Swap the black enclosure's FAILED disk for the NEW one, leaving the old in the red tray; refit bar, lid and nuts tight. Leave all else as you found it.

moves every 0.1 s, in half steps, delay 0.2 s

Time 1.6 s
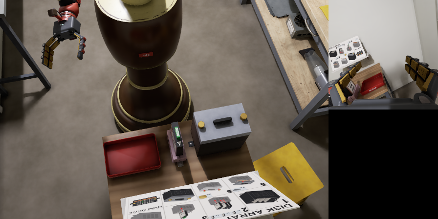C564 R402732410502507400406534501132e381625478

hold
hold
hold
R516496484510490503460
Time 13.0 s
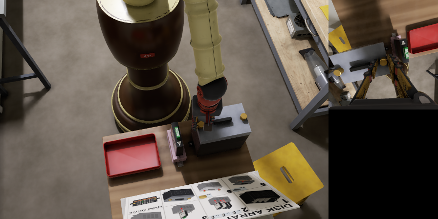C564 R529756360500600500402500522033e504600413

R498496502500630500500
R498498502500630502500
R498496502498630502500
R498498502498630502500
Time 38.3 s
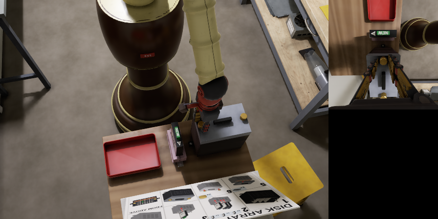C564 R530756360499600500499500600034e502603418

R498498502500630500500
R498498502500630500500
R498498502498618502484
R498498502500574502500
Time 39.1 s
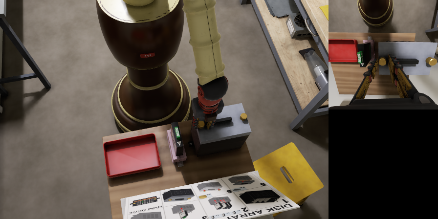C564 R530756360499600500597500524031e502604418

hold
hold
R500496504500500500492
hold
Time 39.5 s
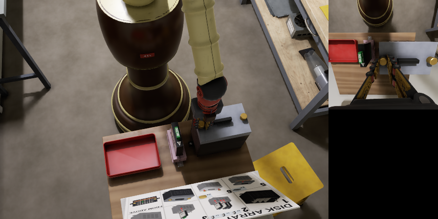C564 R529756360499600500597500524024e502604418

R502496504500488500500
R502496504500444498500
R502496504500400498500
R500496504500376498500
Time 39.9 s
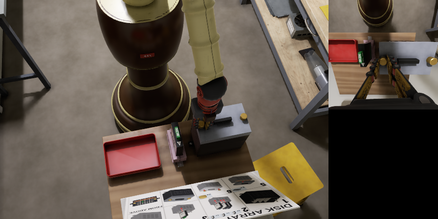C564 R529756360499600500596501530023e502604418

R500494504502370498504
R500494502502368498500
R500494502502368500500
R500494502502368498500
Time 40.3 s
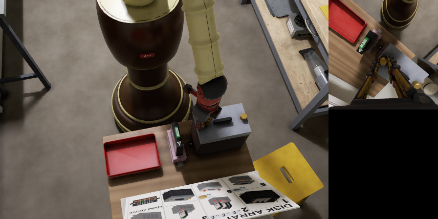C564 R529756360500600500552501585023e502604418

R500494502502370498500
R500494500502370498500
R500494500500370498500
R498492500500368498500
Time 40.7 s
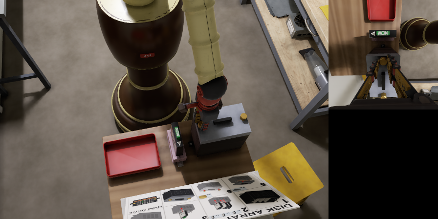C564 R529756360500600500456500590023e502604418

R498494500500368498500
R500494500500370498500
R500494500500382498500
R500494498500424498500
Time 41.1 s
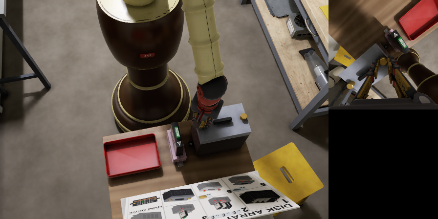C564 R529756360499600501402499521023e502604418

R500494498498468498500
hold
hold
R500480498498502500490
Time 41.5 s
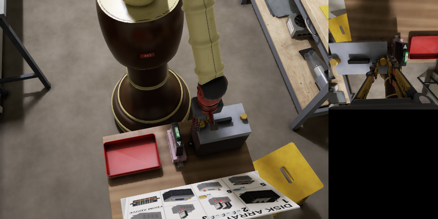C564 R529756360499600501403500476023e502603418

R497468494498506500500
R476468479500522500500
R449480468502542500500
R429490452500564500500
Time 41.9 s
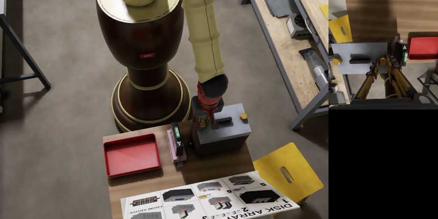C564 R529752359499600500402499479023e500601419

R419496445498580500500
R421504447498588502500
R427510452498590502500
R432516459498590502500
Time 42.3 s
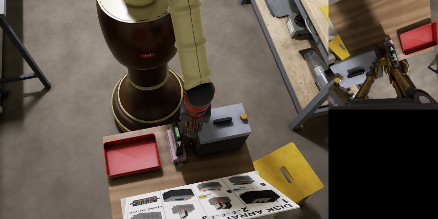C564 R517751351500600501402500517023e494602415

R436524463498590502500
R439530465498590502500
R443536466500590502500
R447540468500590502500
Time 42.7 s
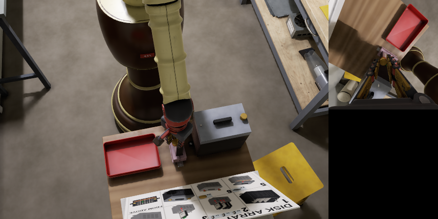C564 R504755341500600500431500572023e487607409

R449542468498590502500
R453546471498590502500
R455546471498590502500
R455548471498590500500
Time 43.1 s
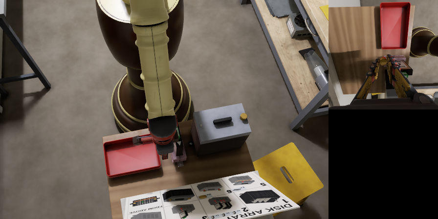C564 R492764333499600501494499600023e481617400

R455550469498590500500
R457554469498590502500
R457558467498590502500
R459564465498590502500
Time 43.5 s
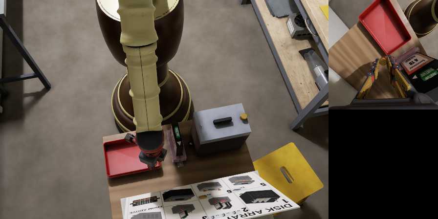C564 R484774328500600501547499588023e477624395

R459568465498588502500
R463574468498584502500
R469576474498574502500
R481566486496554500500
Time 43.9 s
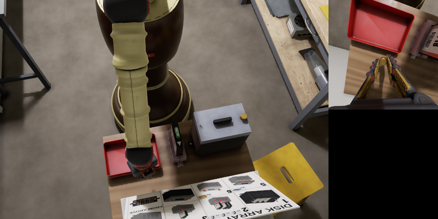C564 R475789319500600501593500538023e472641386

R492552495496530500500
R498538500498512500500
R500528502
R500516500
